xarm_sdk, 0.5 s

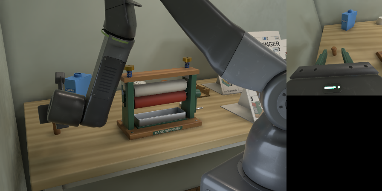R 619 253 907, 88 -25 -42, -27 -96 0, 48. Base. Camera -160 549 1230, 74 -60 -32, -63 -78 0
arm.set_servo_cartesian([619.2, 253.1, 906.7, 179.4, -65.4, -15.1])
arm.set_gripper_position(368)
base.move(0.0, 0.0, 0.0)

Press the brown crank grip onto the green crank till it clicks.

arm.set_servo_cartesian([621.3, 253.4, 897.4, 179.7, -65.1, -14.6])
base.move(0.0, -0.1, 0.0)
